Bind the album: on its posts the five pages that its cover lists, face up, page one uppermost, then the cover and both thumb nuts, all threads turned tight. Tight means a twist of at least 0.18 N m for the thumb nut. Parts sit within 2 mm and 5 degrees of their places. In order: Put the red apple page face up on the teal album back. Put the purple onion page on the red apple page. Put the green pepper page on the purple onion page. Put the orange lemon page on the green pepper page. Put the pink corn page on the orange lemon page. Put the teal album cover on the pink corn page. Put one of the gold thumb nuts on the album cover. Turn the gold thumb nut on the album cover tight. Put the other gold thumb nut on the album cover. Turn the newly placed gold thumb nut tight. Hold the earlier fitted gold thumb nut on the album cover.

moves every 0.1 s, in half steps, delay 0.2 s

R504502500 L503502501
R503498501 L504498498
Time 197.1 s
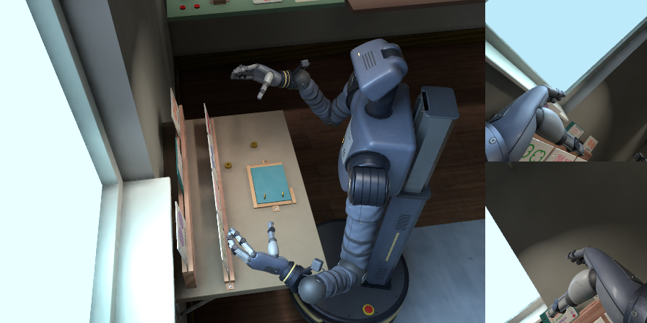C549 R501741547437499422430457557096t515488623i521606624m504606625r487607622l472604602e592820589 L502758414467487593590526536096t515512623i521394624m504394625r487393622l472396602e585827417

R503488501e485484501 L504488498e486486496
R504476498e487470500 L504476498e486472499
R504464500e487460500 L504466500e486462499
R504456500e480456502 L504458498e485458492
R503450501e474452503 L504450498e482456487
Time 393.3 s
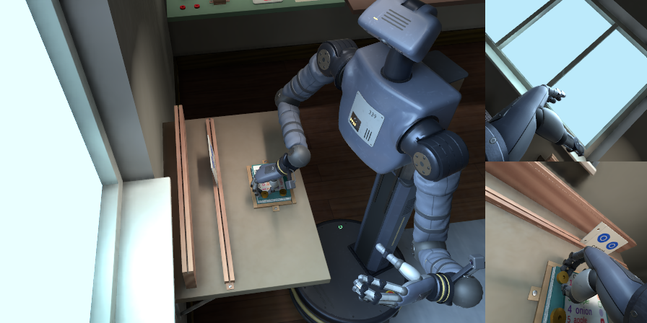C549 R514816489500600500401500514020t506530623i524566625m506564624r490543556l478542551e541775567 L565717365420487558554526580096t515512623i521394624m504394625r487393622l472396602e632786415

Rt506492502i499504501m500506501r500499505l500499503
Rt505497501r500499503l501498506
Rr500501505
Rr500499505l500500503
Rr500499505l500500502
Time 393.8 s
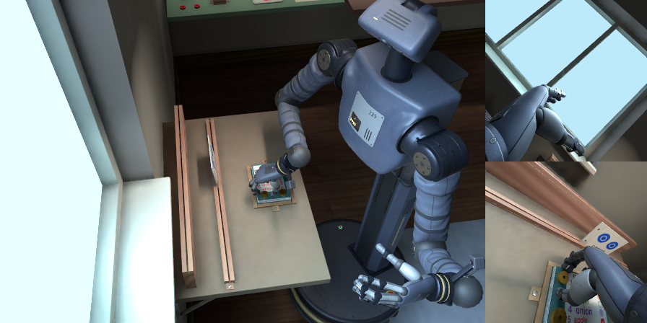C549 R514816488500600500401500514038t514520624i524573626m506573625r490541561l478540556e541775567 L565717365420487558554526580096t515512623i521394624m504394625r487393622l472396602e633786415

hold
hold
R501492502t501500500l501500501
R501478502t501496500i500504500m501504500
R497458506500496500500t501489500i500511500m501512500
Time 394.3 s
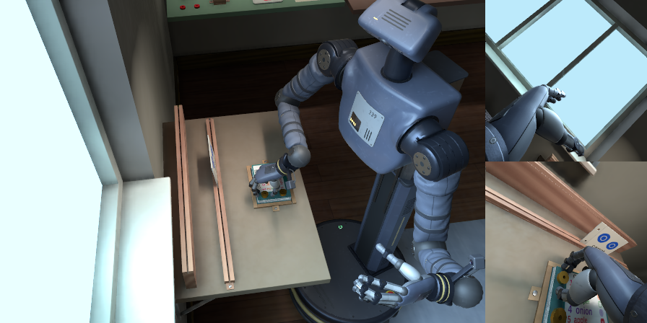C549 R514816488500600500401500514037t514521624i523573626m506573625r490540566l478539559e541775567 L565717365420487558554526580096t515512623i521394624m504394625r487393622l472396602e632786415

R490442515500492500500
R475434529500482500500m500507500
R462434543500474500500
R454434550500470500500e451424565
R455436552500470500500e458414569
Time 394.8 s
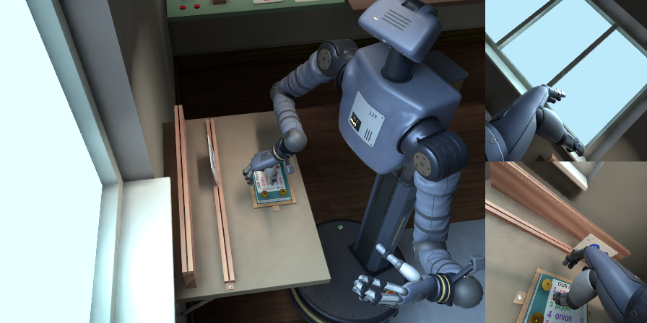C549 R510802493500600500400500504059t515510624i523583626m507584625r490540566l479539560e537771571 L565717365420487558554526580096t515512623i521394624m504394625r487393622l472396602e632786415

R460442547500472500500e470416562
R466452539500476500500e479424550
R477466529500484500500
R487482518500492500500
R494494510498496501500
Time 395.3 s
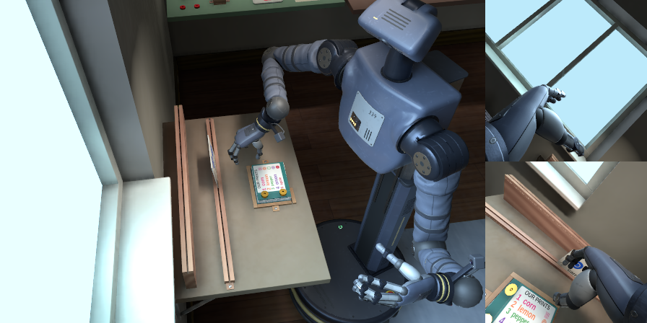C549 R498786505500600500402500478059t515510624i523584626m507584625r490540566l479539560e530748592 L565717365420487558554526580096t515512623i521394624m504394625r487393622l472396602e632786415

R499500503
R504502503501500502500
hold
hold
hold
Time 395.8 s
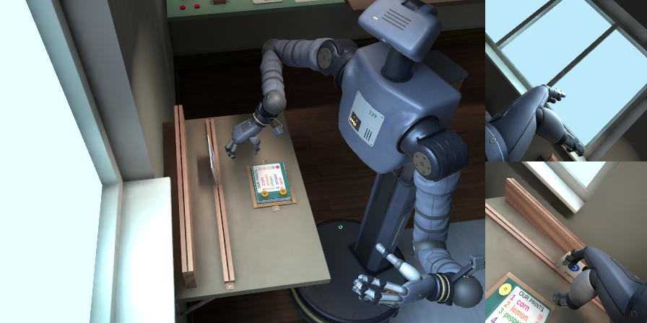C549 R497784506500600500403500475059t515510624i523584626m507584625r490540566l479539560e529742595 L565717365420487558554526580096t515512623i521394624m504394625r487393622l472396602e632786415

hold
hold
hold
hold
hold
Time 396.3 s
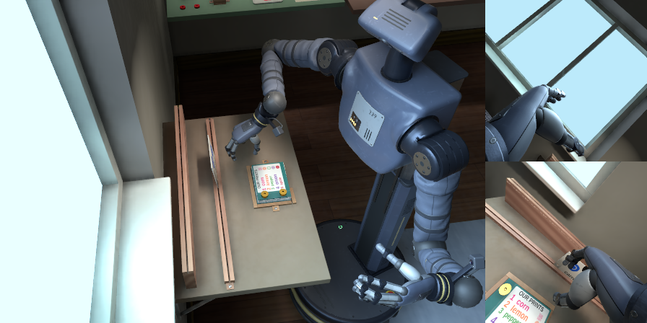C549 R497784506500600500403500476059t515510624i523584626m507584625r490540566l479539560e529742595 L565717365420487558554526580096t515512623i521394624m504394625r487393622l472396602e632786415

hold
hold
hold
hold
hold
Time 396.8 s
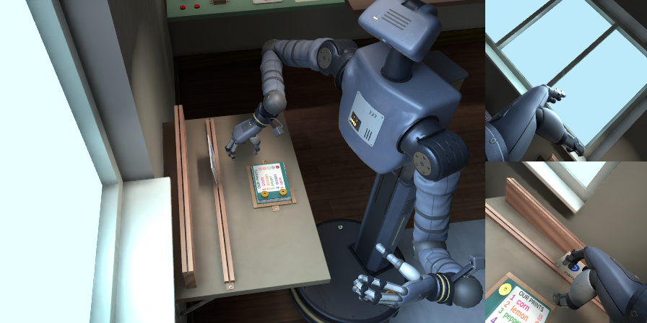C549 R497784506499600500403500476059t515510624i523584626m507584625r490540566l479539560e529742595 L565717365420487558554526580096t515512623i521394624m504394625r487393622l472396602e632786415

done
